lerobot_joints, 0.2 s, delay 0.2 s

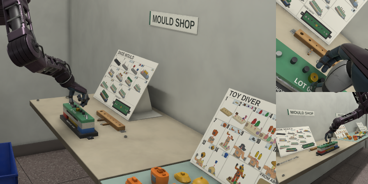R joints -29 48 -20 119 -8 -49 70, 294 -256 103, 4 7 -100, 97 -25 2, 28, tips 12 18 105, 20 58 105, 5 59 105, -8 34 55, -19 34 47. Torso joints 853. Base. Camera -592 -1534 594, 67 69 -27, 72 -69 4
{"j1.pos": -29.2, "j2.pos": 47.5, "j3.pos": -19.6, "j4.pos": 118.8, "j5.pos": -7.5, "j6.pos": -48.7, "j7.pos": 69.9, "grip.pos": 35, "thumb_x.pos": 12.5, "thumb_y.pos": 18.2, "thumb_z.pos": 104.5, "index_x.pos": 20.3, "index_y.pos": 58.3, "index_z.pos": 105.4, "middle_x.pos": 5.2, "middle_y.pos": 59.1, "middle_z.pos": 105.0, "ring_x.pos": -8.2, "ring_y.pos": 33.8, "ring_z.pos": 55.1, "little_x.pos": -18.6, "little_y.pos": 33.9, "little_z.pos": 47.1, "t1.pos": 852.7, "forward.pos": 0.0, "left.pos": 0.0, "turn_left.pos": 0.0}

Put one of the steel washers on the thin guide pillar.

{"j1.pos": -29.9, "j2.pos": 48.8, "j3.pos": -18.7, "j4.pos": 121.3, "j5.pos": -6.4, "j6.pos": -50.4, "j7.pos": 69.9, "grip.pos": 31, "thumb_x.pos": 12.5, "thumb_y.pos": 20.7, "thumb_z.pos": 104.5, "index_x.pos": 20.2, "index_y.pos": 58.3, "index_z.pos": 105.6, "middle_x.pos": 5.2, "middle_y.pos": 58.1, "middle_z.pos": 105.0, "ring_x.pos": -8.2, "ring_y.pos": 33.8, "ring_z.pos": 55.4, "little_x.pos": -17.6, "little_y.pos": 32.9, "little_z.pos": 49.9, "t1.pos": 852.6, "forward.pos": 0.0, "left.pos": -0.1, "turn_left.pos": 0.0}
